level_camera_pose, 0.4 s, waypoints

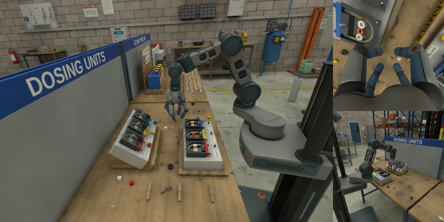R 34 479 857, 1 100 -1, -89 1 45, 45, tips 0 -32 158, 32 0 158, 0 32 157, -32 0 157. Base. Camera 612, -2 46 89, 100 5 0
R508620464501600499411501545045t500500500i500500500m500500500r500500500 B500500500

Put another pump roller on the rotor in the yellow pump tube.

R492627475500600500401500510045m500501500
